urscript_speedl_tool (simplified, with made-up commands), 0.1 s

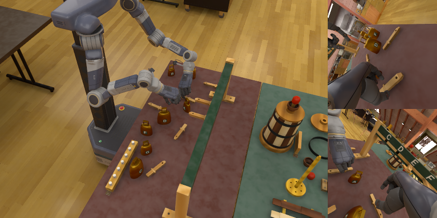R 55 1083 1012, 16 99 1, 99 -16 4, 18, tips 15 24 125, 15 70 126, 6 44 74, -10 40 67, -22 39 60. L 140 1219 1203, 26 95 -16, 52 0 85, 18, tips 15 -24 124, 16 -70 125, 6 -44 74, -10 -40 66, -22 -39 60. Base. Camera 1256, 0 75 66, 100 0 0

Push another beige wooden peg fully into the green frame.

right: speedl(in_tool([0.000, 0.000, 0.000, 0.00, 0.00, 0.00]), a=5)
right: rq_move(207)
right: set_thumb([0.000, 0.000, 0.000])
right: set_index([0.000, 0.000, 0.000])
right: set_middle([0.000, 0.000, 0.000])
right: set_ring([0.000, 0.000, 0.000])
right: set_little([0.000, 0.000, 0.000])
left: speedl(in_tool([0.010, -0.006, 0.044, 0.00, 0.00, 0.00]), a=5)
left: rq_move(221)
left: set_thumb([0.000, -0.010, 0.000])
left: set_index([0.000, 0.010, 0.000])
left: set_middle([0.000, 0.000, 0.000])
left: set_ring([0.000, 0.000, 0.000])
left: set_little([0.000, 0.000, 0.000])
set_base([0.000, 0.000, 0.00])
